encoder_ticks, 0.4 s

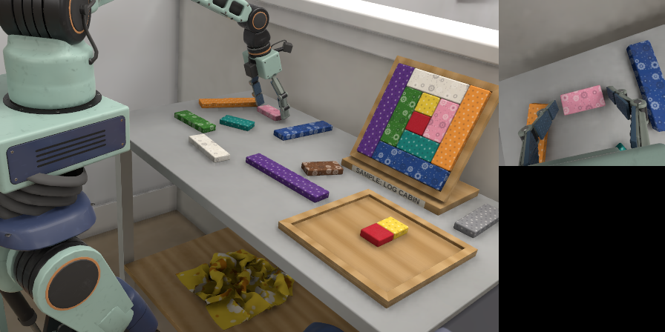R joints -33 82 -56 58 -116 -46 -2, 767 75 25, 34 -9 -93, -27 -96 0, 108. Torso joints 382. Base. Camera -396 -717 521, 72 53 -44, 62 -78 8
1677,2980,1408,2706,734,1523,2023,108,382,0,0,2048

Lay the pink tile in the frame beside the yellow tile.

1678,2980,1408,2706,734,1522,2023,81,382,0,0,2048
